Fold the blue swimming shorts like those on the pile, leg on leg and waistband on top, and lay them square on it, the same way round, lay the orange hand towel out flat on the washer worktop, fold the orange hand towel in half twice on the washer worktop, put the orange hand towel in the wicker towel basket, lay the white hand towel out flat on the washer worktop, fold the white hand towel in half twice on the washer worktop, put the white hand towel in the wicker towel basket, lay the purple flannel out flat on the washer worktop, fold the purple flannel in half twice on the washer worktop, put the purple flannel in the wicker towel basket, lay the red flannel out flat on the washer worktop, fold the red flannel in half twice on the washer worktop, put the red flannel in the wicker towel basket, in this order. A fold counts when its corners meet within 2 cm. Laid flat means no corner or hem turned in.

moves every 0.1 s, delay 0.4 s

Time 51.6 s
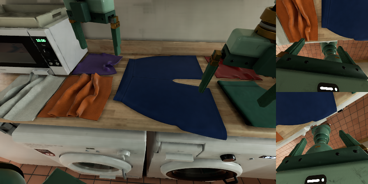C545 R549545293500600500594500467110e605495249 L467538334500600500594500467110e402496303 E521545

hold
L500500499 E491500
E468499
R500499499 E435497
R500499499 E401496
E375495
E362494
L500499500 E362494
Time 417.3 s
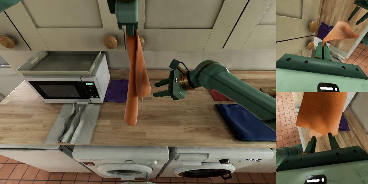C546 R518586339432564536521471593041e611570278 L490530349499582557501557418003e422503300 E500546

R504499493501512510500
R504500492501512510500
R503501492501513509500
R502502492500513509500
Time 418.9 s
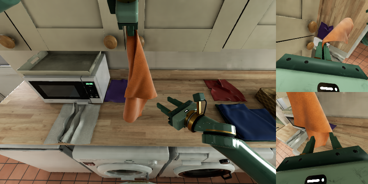C546 R523590326448529580584498555049e604599240 L490530349499582557501557418003e423503300 E500546

hold
hold
hold
R499500500
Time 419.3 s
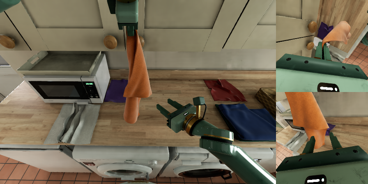C546 R523590325450528582585500552049e602600237 L490530349499582557501557418003e423503300 E500546

hold
hold
hold
hold
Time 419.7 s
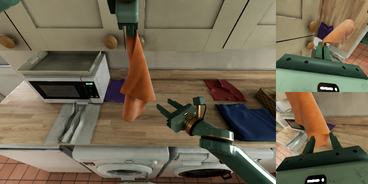C546 R523590326450528582585500552049e602600238 L490530349499582557501557418003e423503300 E500546

hold
hold
hold
hold
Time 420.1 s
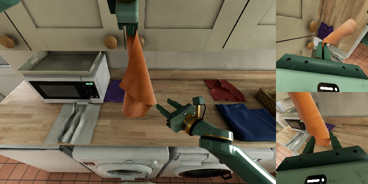C546 R522590326450528582585500552049e602600238 L490530349499582557501557418003e423503300 E500546

hold
hold
hold
hold
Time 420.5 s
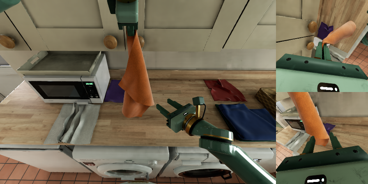C546 R522590326450528582585500552049e602600238 L490530349499582557501557418003e423503300 E500546

hold
hold
hold
hold
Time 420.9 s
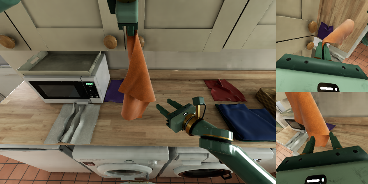C546 R522590326450528582585500552049e602600238 L490530349499582557501557418003e423503300 E500546

hold
hold
hold
hold
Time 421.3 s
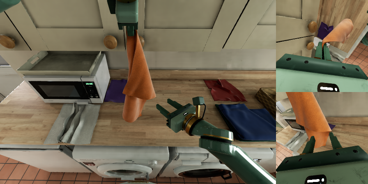C546 R522590326450528582585500552049e602600238 L490530349499582557501557418003e423503300 E500546

hold
hold
hold
hold
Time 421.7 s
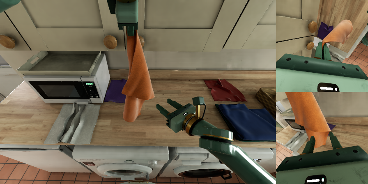C546 R522590326450528582585500552049e602600238 L490530349499582557501557418003e423503300 E500546

hold
hold
hold
hold
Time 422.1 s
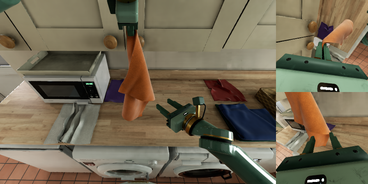C546 R522590326450528582585500552049e602600238 L490530349499582557501557418003e423503300 E500546

hold
hold
hold
hold
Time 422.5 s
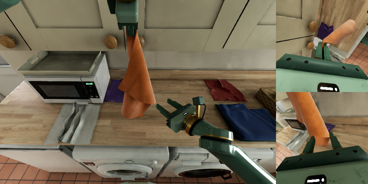C546 R522590326450528582585500552049e602600238 L490530349499582557501557418003e423503300 E500546

hold
hold
hold
hold
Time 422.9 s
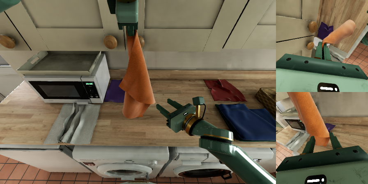C546 R522590326450528582585500552049e602600238 L490530349499582557501557418003e423503300 E500546

hold
hold
hold
hold
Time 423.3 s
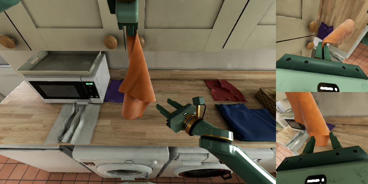C546 R522590326450528582585500552049e602600238 L490530349499582557501557418003e423503300 E500546

hold
hold
hold
hold
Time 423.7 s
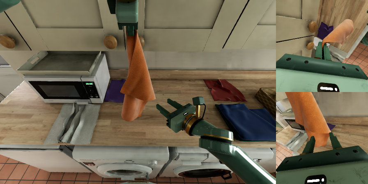C546 R522590326450528582585500552049e602600238 L490530349499582557501557418003e423503300 E500546

hold
hold
hold
hold
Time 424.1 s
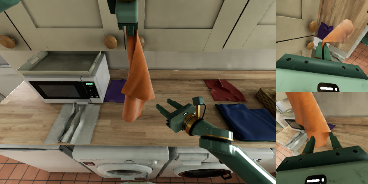C546 R522590326450528582585500552049e602600238 L490530349499582557501557418003e423503300 E500546

hold
hold
hold
hold
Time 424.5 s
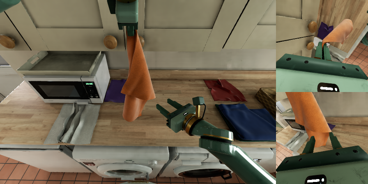C546 R522590326450528582585500552049e602600238 L490530349499582557501557418003e423503300 E500546

hold
hold
hold
hold
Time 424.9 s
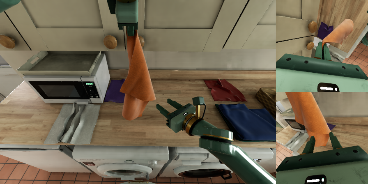C546 R522590326450528582585500552049e602600238 L490530349499582557501557418003e423503300 E500546

hold
hold
hold
hold
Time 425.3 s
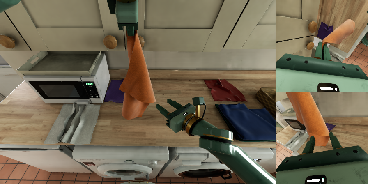C546 R522590326450528582585500552049e602600238 L490530349499582557501557418003e423503300 E500546

hold
hold
hold
hold
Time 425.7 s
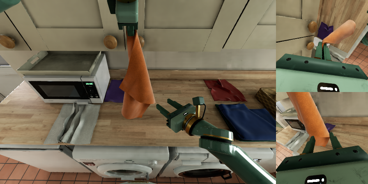C546 R522590326450528582585500552049e602600238 L490530349499582557501557418003e423503300 E500546

hold
hold
hold
hold
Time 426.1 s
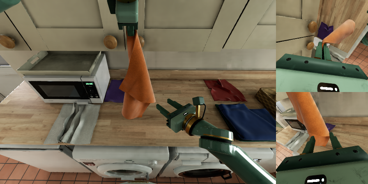C546 R522590326450528582585500552049e602600238 L490530349499582557501557418003e423503300 E500546

hold
hold
hold
hold
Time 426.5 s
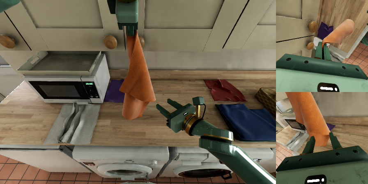C546 R522590326450528582585500552049e602600238 L490530349499582557501557418003e423503300 E500546

hold
hold
hold
hold
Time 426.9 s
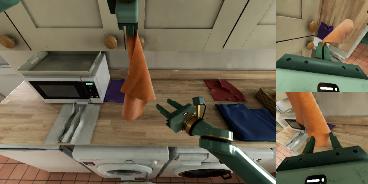C546 R522590326450528582585500552049e602600238 L490530349499582557501557418003e423503300 E500546

hold
hold
hold
hold
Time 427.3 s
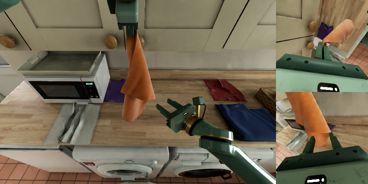C546 R522590326450528582585500552049e602600238 L490530349499582557501557418003e423503300 E500546

L499500500500497499500
L499500500499493498500
L499500500499490497500
L498501500499489497500
L498501500499488496500
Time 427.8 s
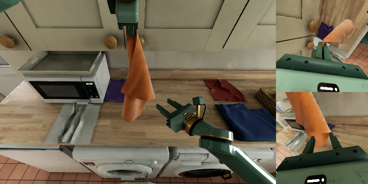C546 R522590326450528582585500552049e602600238 L489531349499582557503557418003e423503300 E500546

L498501500498487496500
L498501500498487496500
L498501501499488496500
L498501500499488496500
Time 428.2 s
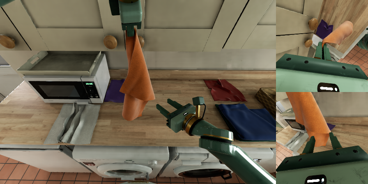C546 R522590326450528582585500552049e602600238 L489531350494583555519555419003e425500299 E500546

L497502500499487496500
L498501500499487496500
L498501500498487496500
L498501500498488497500
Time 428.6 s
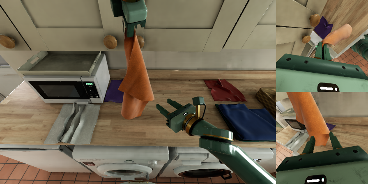C546 R522590326450528582585500552049e602600238 L488532350489585551537552423003e427498298 E500546

L498501500499488497500
L498501500499487496500
L498502500499487496500
L498502500499488496500
